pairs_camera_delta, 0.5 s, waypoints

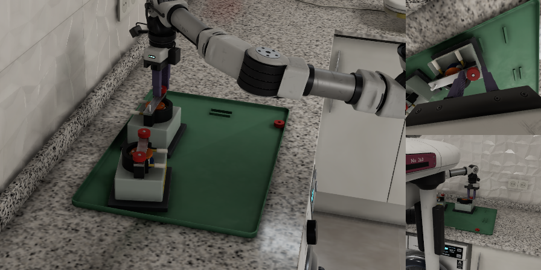R -107 -120 1730, -5 87 48, 38 -43 82, 37. Base. Camera 1762, 5 -87 -48

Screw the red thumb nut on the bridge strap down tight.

position x=+0 y=+0 z=+0 rotation rx=+2.8 ry=-57.1 rz=-31.5
